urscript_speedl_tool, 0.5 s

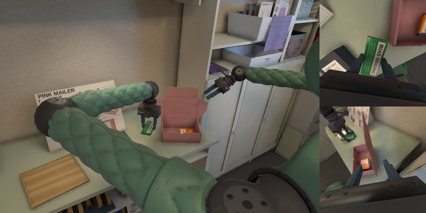R 294 552 1152, -77 64 -3, -1 4 100, 60. L -29 662 975, 0 100 0, 97 0 -25, 50. Base. Camera 782, 2 49 87, 100 -4 0

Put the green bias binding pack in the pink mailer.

speedl(in_tool([0.000, 0.000, 0.000, 0.00, 0.00, 0.00]), a=5) # right
rq_move(115) # right
speedl(in_tool([0.180, 0.146, 0.007, 0.00, -0.01, -0.37]), a=5) # left
rq_move(141) # left
set_base([0.000, 0.000, 0.000])
